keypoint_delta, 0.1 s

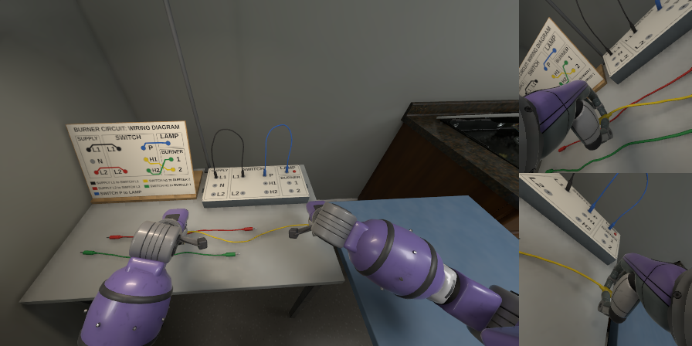R 172 520 294, 17 99 0, 5 -1 100, 0, tips 18 35 105, 19 57 108, 7 44 63, -10 42 56. L -234 518 268, -18 98 4, 18 7 -98, 0, tips 17 -35 106, 19 -56 108, 7 -44 63, -10 -42 56. Base. Head -3 44. Camera 571, 0 69 72, 100 0 0

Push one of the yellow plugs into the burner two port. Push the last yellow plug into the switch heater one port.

R491455507489502503492502493t501507497i502493496m500500500r500501499 L516456510511502498507502497t502489494i503513492m500500500r500500501 E500500
